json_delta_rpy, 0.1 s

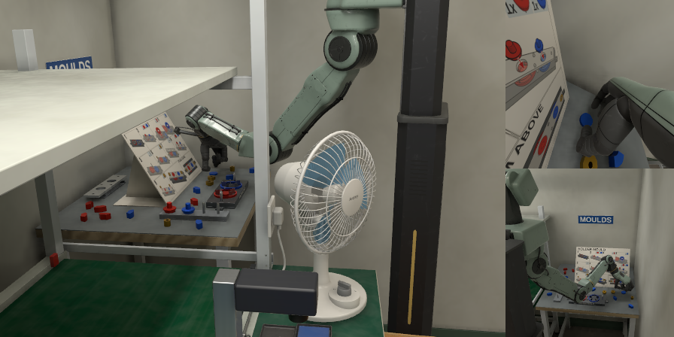R 657 -321 821, -1 0 -100, -8 -100 0, 26, tips 22 25 129, 22 88 130, 8 52 89, -13 49 79. Base. Camera -149 1437 1371, 33 -90 -27, -94 -33 -3

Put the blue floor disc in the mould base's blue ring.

{"arm": {"position": {"x": 0.5, "y": -0.2, "z": -0.2}, "rotation": {"roll": 0.2, "pitch": 0.0, "yaw": -0.2}, "grip": 0.23}}
